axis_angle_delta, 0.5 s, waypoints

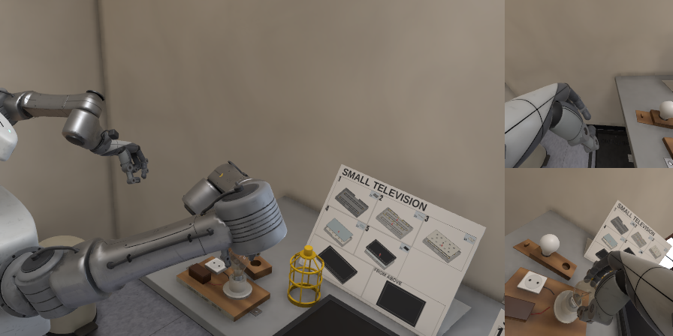R 576 -200 122, 1 0 -100, 99 -16 1, 46, tips 13 18 134, 25 80 136, 7 80 135, -11 46 60. L 544 183 188, 19 -42 -89, -89 -45 2, 5, tips 17 -35 122, 19 -66 124, 7 -47 80, -11 -43 71. Camera -245 -1097 1010, 61 64 -46, 74 -67 4

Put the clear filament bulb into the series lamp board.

right position: -0.1 0.0 -0.1; rotation: 0.00 0.00 -1.00 57.9; gripper: 3.2; thumb: 0.2 1.7 -0.3; index: 0.0 -1.0 -0.1; middle: 0.0 -0.9 -0.2; ring: 0.0 0.0 0.0
left position: 0.0 0.1 0.0; rotation: -0.91 0.13 -0.38 0.1; gripper: 0.4; thumb: 0.0 -0.1 0.0; index: 0.0 0.0 0.0; middle: 0.0 0.0 0.0; ring: 0.0 -0.1 0.0
